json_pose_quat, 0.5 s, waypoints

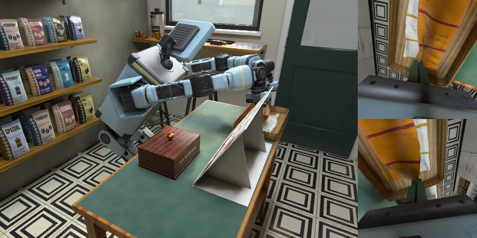R 673 -34 88, 21 -21 -95, 95 -18 25, 2. L 712 179 84, 23 -4 -97, -95 18 -24, 2. Base. Camera 655 -1200 606, -30 85 -44, 94 33 1
{"right": {"position": [0.673, -0.034, 0.088], "rotation": [0.150, 0.767, 0.624, 0.015], "gripper": 0.002}, "left": {"position": [0.712, 0.179, 0.084], "rotation": [0.076, -0.632, 0.765, -0.091], "gripper": 0.002}, "base": [0.000, 0.000, 0.000]}

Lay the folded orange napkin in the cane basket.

{"right": {"position": [0.712, -0.041, 0.037], "rotation": [0.215, 0.760, 0.609, 0.072], "gripper": 0.000}, "left": {"position": [0.751, 0.171, 0.033], "rotation": [0.131, -0.623, 0.755, -0.157], "gripper": 0.000}}
